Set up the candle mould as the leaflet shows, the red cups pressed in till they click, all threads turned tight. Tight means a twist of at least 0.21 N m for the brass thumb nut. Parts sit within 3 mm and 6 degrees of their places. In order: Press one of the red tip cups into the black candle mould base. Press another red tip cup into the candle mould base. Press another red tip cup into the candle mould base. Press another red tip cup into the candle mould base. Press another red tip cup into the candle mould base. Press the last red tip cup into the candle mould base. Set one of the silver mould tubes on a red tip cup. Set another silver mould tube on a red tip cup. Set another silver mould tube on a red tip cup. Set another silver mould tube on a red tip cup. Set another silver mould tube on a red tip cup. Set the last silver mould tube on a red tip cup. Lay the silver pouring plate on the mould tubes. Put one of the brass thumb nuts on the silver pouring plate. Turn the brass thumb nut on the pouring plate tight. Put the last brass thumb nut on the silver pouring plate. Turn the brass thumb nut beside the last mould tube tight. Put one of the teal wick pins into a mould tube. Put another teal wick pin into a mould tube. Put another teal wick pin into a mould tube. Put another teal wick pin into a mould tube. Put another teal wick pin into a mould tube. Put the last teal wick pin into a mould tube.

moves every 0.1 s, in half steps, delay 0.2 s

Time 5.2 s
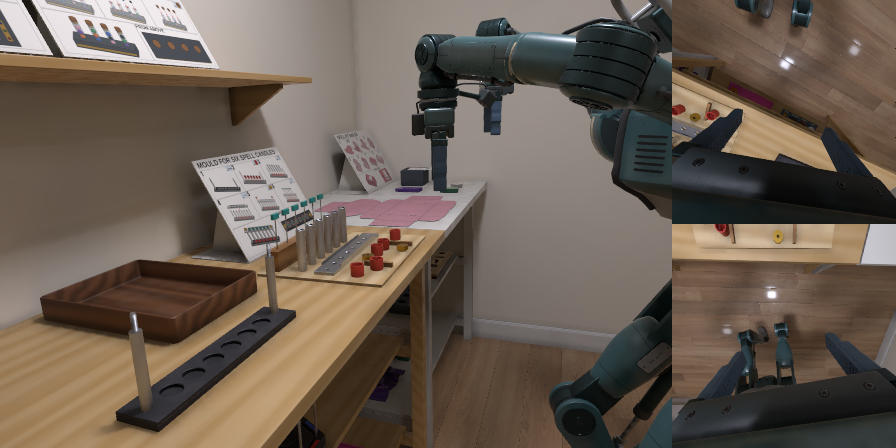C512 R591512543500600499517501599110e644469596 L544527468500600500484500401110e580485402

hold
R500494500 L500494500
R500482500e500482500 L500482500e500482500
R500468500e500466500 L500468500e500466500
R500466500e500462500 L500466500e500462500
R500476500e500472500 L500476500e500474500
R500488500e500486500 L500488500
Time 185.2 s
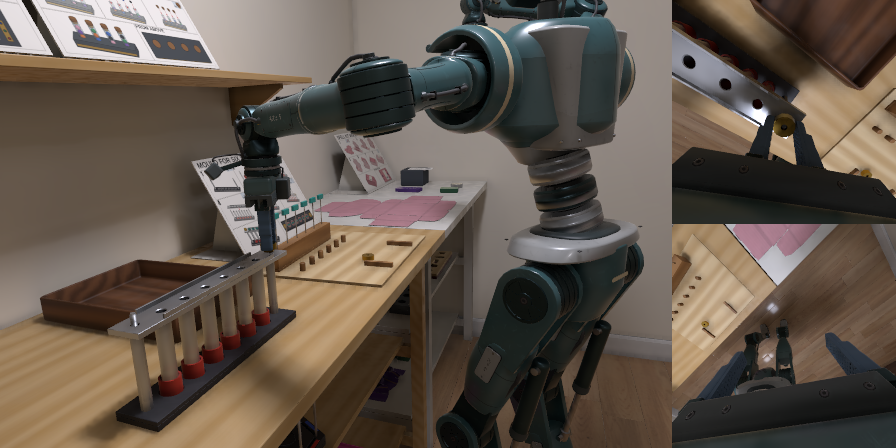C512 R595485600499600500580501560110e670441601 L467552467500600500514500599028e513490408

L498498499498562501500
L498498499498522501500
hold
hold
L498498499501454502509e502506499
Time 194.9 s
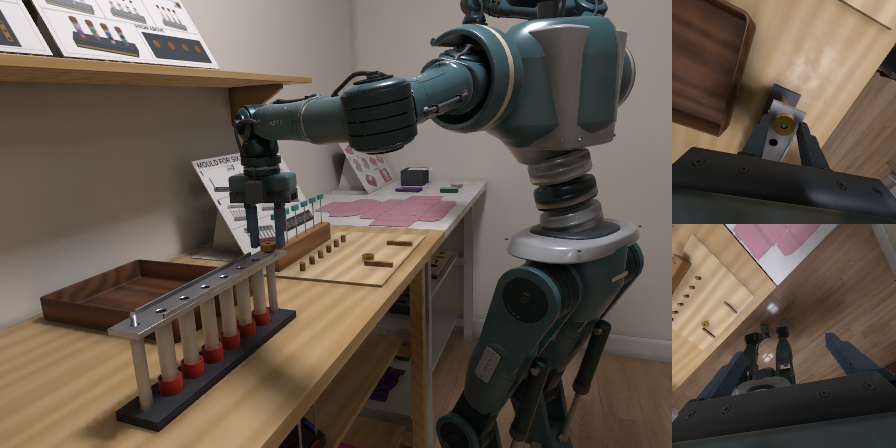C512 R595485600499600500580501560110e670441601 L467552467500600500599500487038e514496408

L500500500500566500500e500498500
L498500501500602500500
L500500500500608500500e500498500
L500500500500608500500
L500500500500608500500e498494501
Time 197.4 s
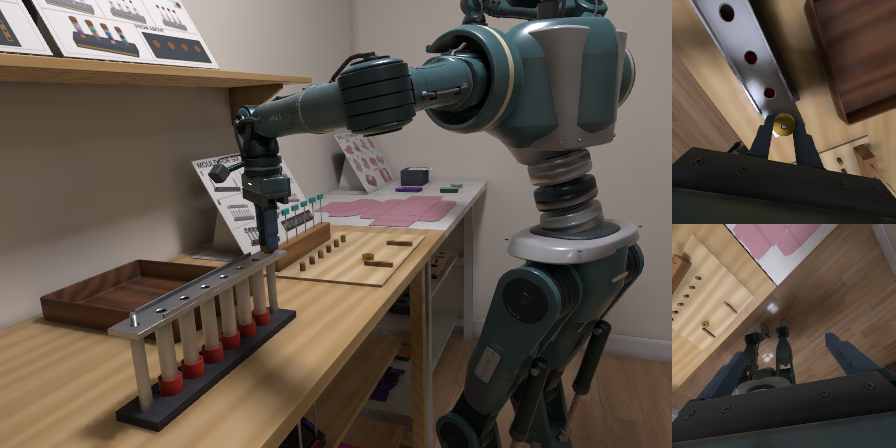C512 R595484600499600500580501560110e670441601 L467552467500600500463499593028e513490408

L497502497498608499500e498498501
L498500499498600499500
L498500499500562500500
L499500498500522500500
hold
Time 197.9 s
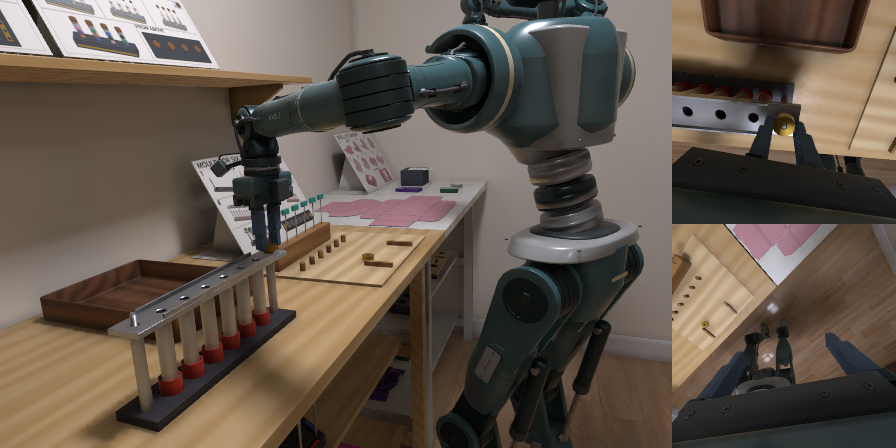C512 R595484600499600500580501560110e670441601 L467552467500600500559500581028e512489408

hold
L499500498501456502509e501506502
L498500499501412502500
L500500500500398500500e500504500
L500502500500398500500
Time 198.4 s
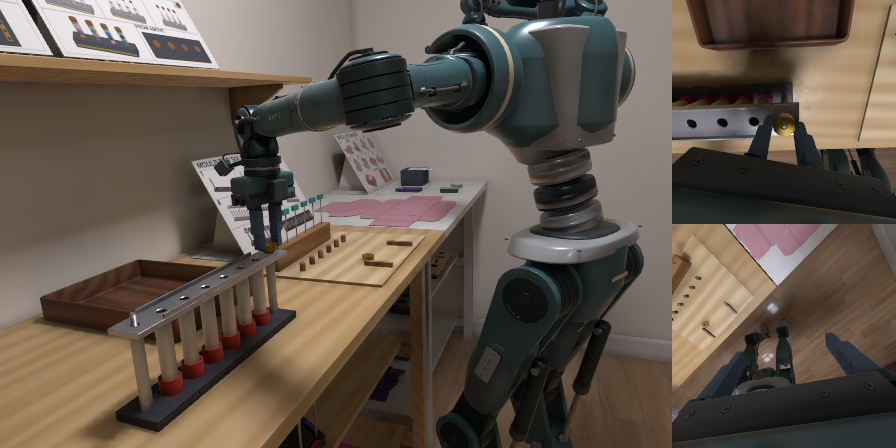C512 R595484600499600500580501560110e670441601 L467552467500600500556500583034e513489408

L500500500501398502500e502506499
L500500500500398500500
L500500500500398500500e500506500
L500500500500398500500
L500500500501398502500
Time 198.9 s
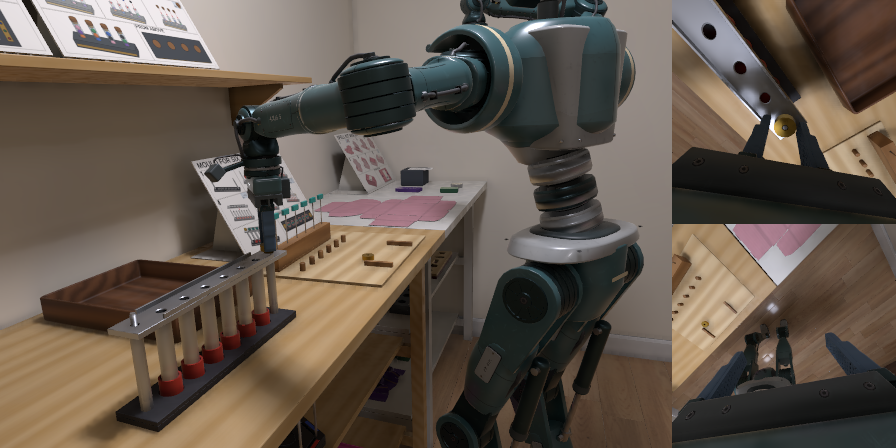C512 R595485600499600500580501560110e670441601 L467552467500600500463500593037e513490408

L500500500501398502500e502504499
L500500500500398500500
L500500500500398500500e499508502
L500500500500398500500
L500500500502398501500e504508499
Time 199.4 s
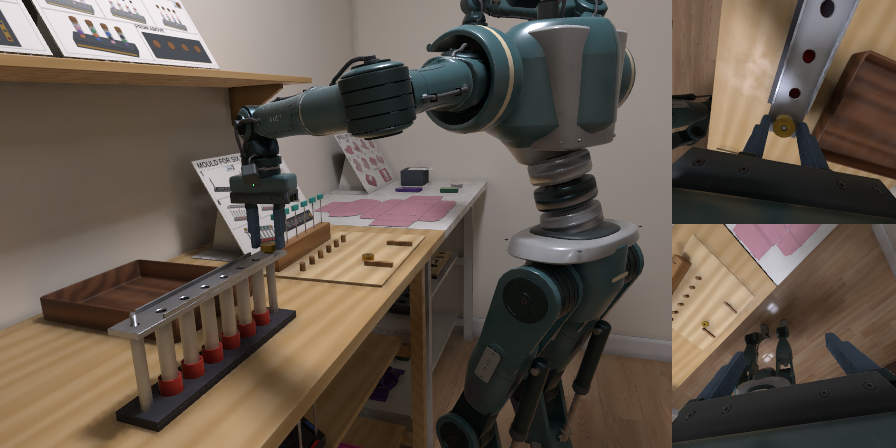C512 R595484600499600500580501560110e670441601 L467552467500600500402500521037e513491408

L500500500501398502500
L500500500500412500482
L501500502500478500500e500502500
L500500500500548500500
L498500499500578500500
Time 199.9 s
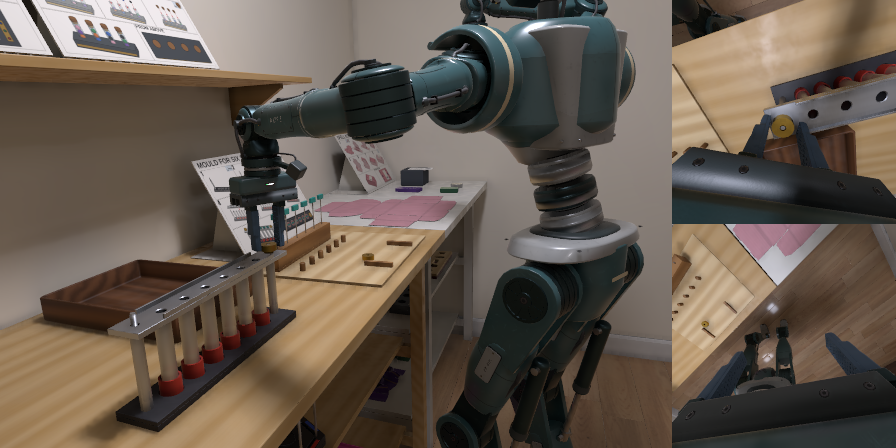C512 R595485600499600500580501560110e670441601 L467552467500600500425499434037e513492408

L499500498499582498500e500502500
L499500498499566498500
L499500498500548500500
L500500500500538500500
L500500500500536500500
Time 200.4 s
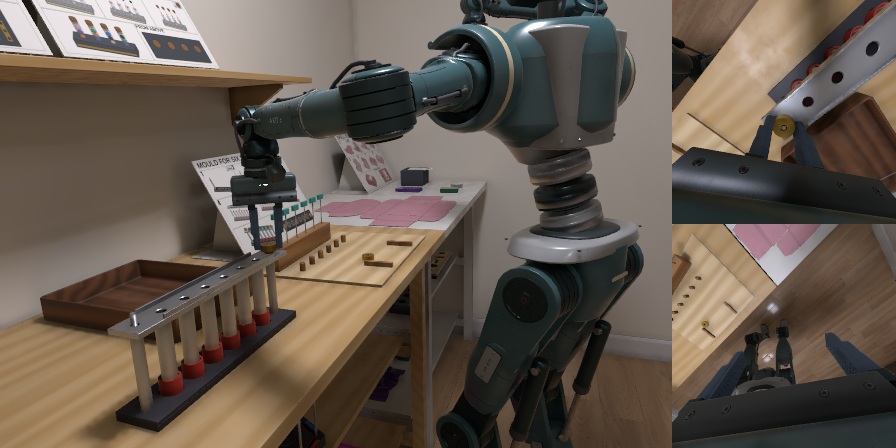C512 R595485600499600500580501560110e671441601 L467552467500600500401500487028e513492408

L500500500500536500500
L499500498498536501500
L499500498498536501500e500502500
L499500498500538500500
L500500500499536498500
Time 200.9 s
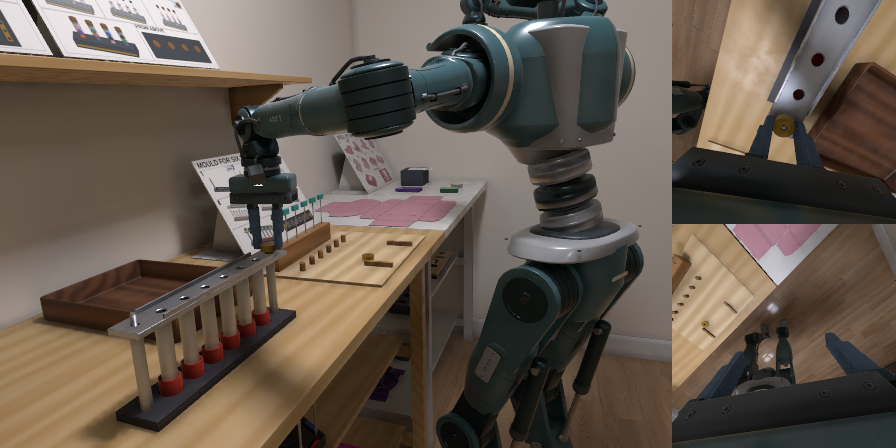C512 R595485600499600500580501560110e670441601 L467552467499600500403499522028e513491408

L500500500499536498500
L500500500500536500500
L499500498500536500500e499502502
L499500498498536501500
L499500498498538501500
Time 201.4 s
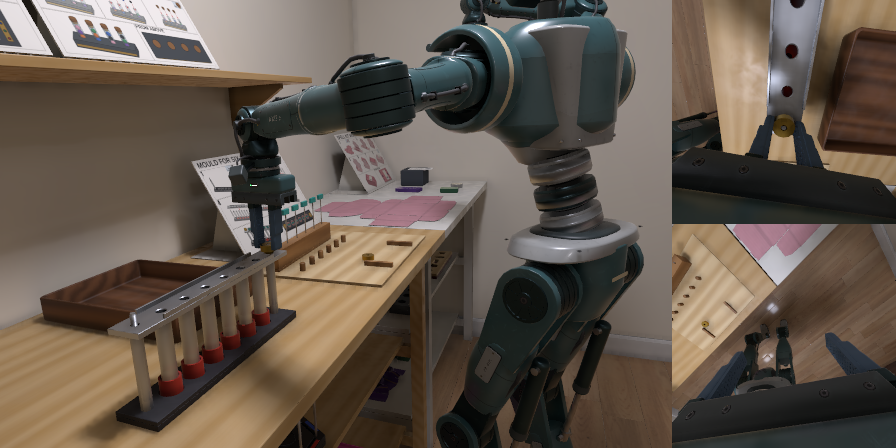C512 R595485600499600500580501560110e670441601 L467552467500600500416500555028e513490408

L500500500500538500500
L502500499499536498500
L501500498499536498500e500502500
L501502498498536501500
L501502498498536501500
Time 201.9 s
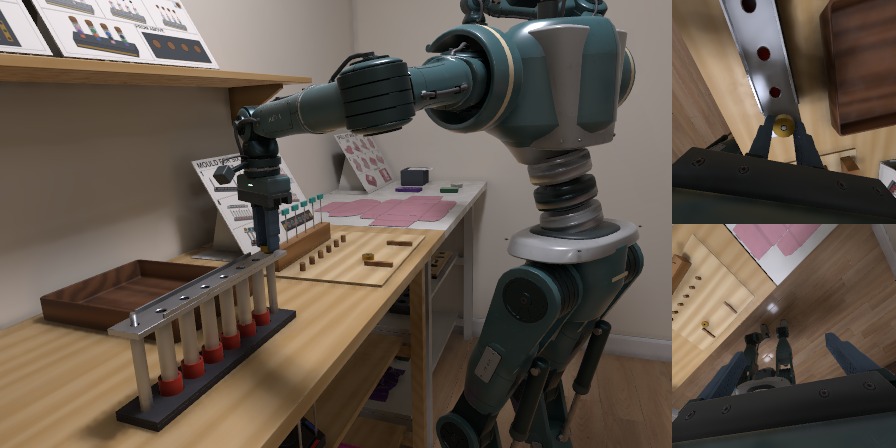C512 R595485600499600500580501560110e670441601 L467552467500600500441499581028e513490408

L501502498499536498500
L501502498499536498500
L501502498498536499500e500504500
L501502498498536501500
L501502498500536500500
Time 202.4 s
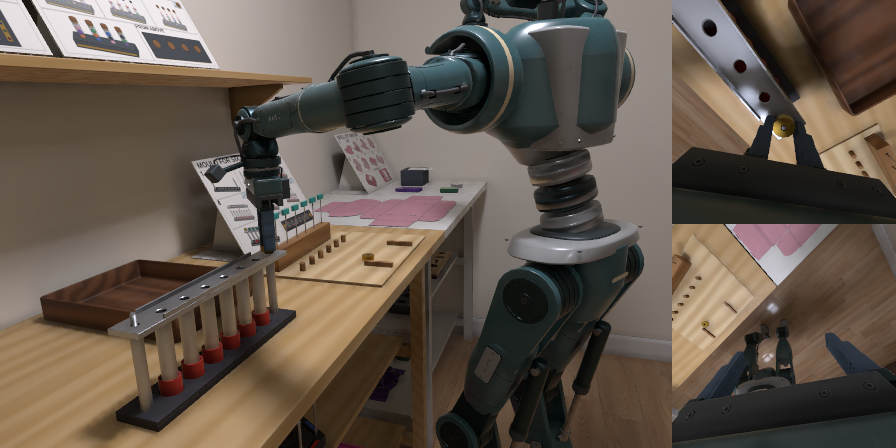C512 R595485600499600500580501560110e670442601 L466552467500600501473499596028e513489408

L501502498499536498500
L501502498498536499500
L501502498498538499500
L501502498498536501500e499504502
L500500500500496500500
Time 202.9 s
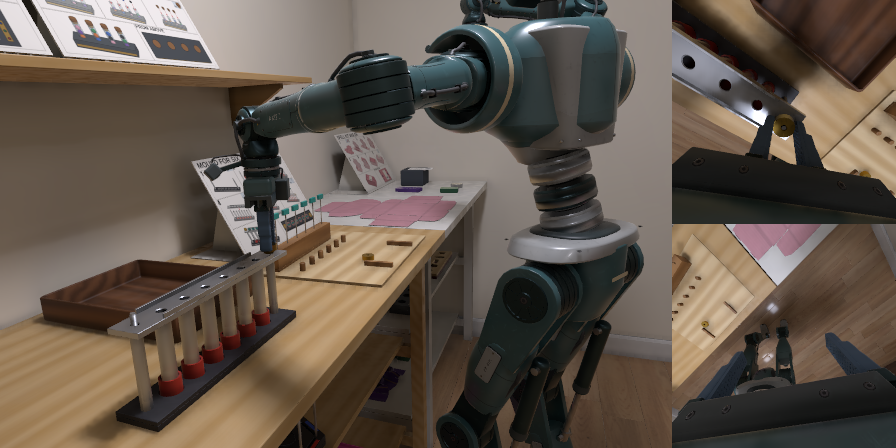C512 R595485600499600500580501560110e670441601 L467552467499600500507500600028e513489408

L500500500500482500500
hold
hold
hold
L500500500500512500500
L500500500500524500500
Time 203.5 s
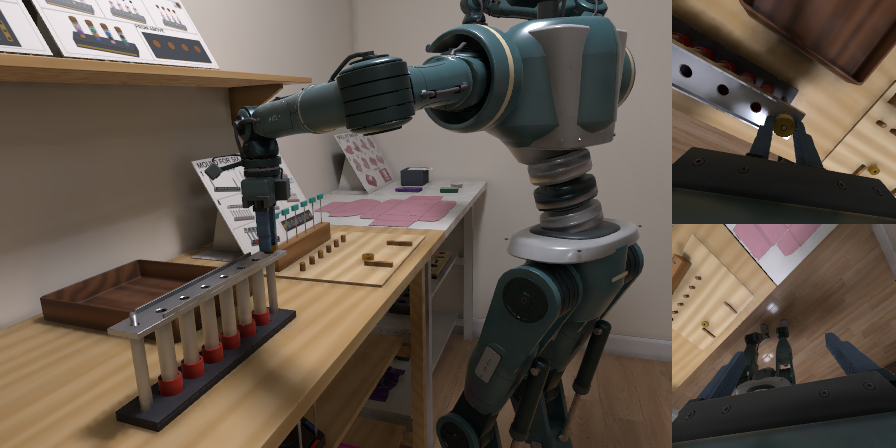C512 R595485600499600500580501560110e670441601 L467552467500600501512500599027e513490408

L500500500500520500500
hold
L500500500500506500500
hold
L500500500500506500510
L500500500500506500509
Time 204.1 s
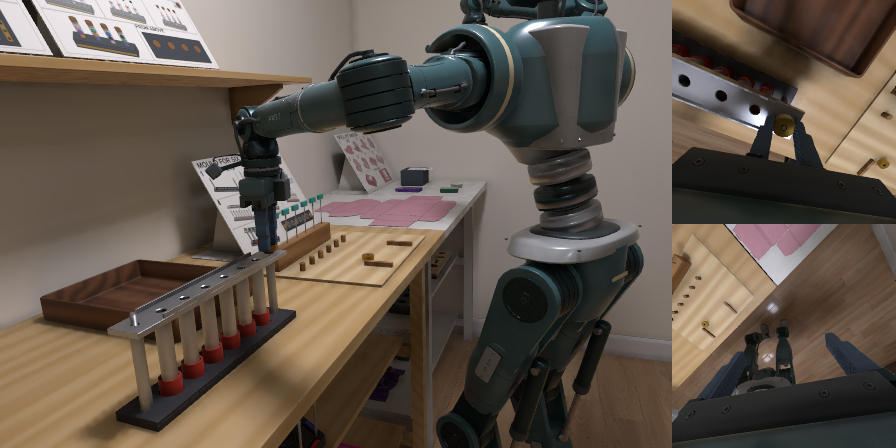C512 R595485600499600500580501560110e670441601 L467552467500600501521499598027e513489408

hold
hold
L500500500500496500500
L500500500500468500500
L500500500500438500500
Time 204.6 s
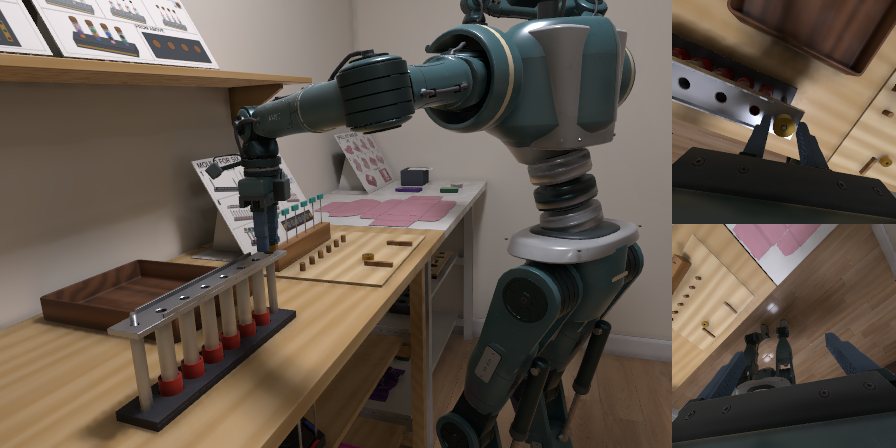C512 R595485600499600500580501560110e670441601 L467552467500600501524500597036e513489408

L500500500500426500500
L501496502500430500510e500504500
L504478507500452500500
L512462517500476500500
L525474532500478500500
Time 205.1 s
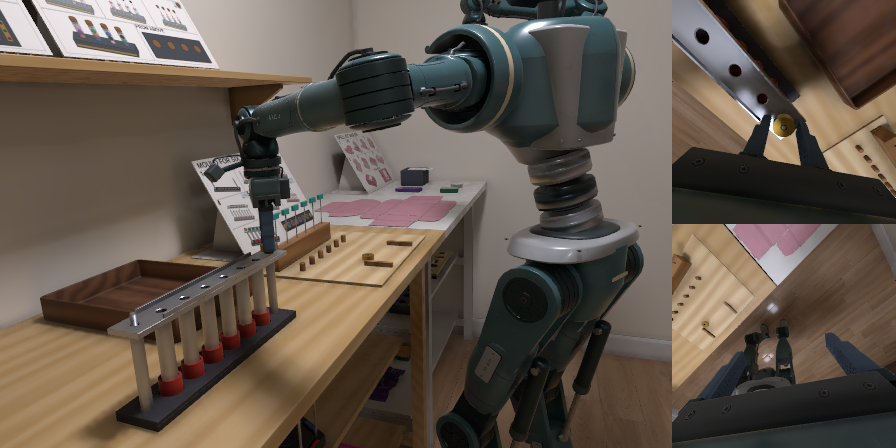C512 R595485600499600500580501560110e670441601 L467552468500600500472500596038e513489408

L533498546500468500500
L537512552500464500500
L537516552500464500500e473498521
L537518552500462500500e471500521
L537518552502462499500
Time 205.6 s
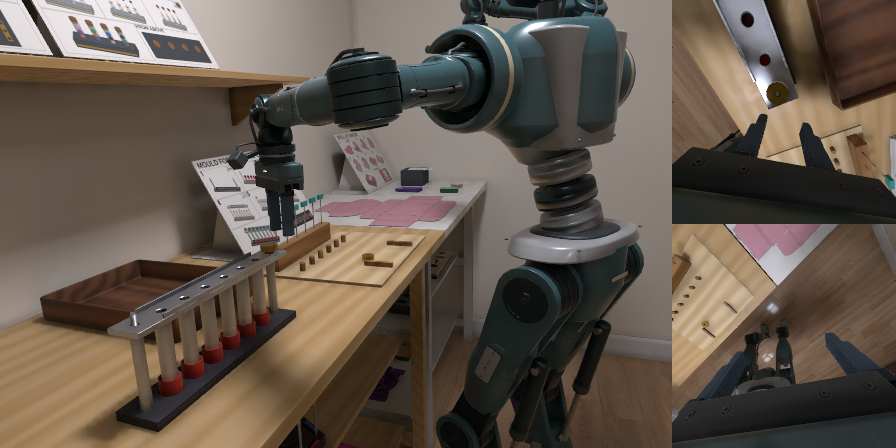C512 R595485600499600500580501560110e670441601 L474548477499600500446500584046e509488410

L536518550502464499500
L536518550500462500500
L537520552500462500500
L537520552500462500503
L537518552502462499500
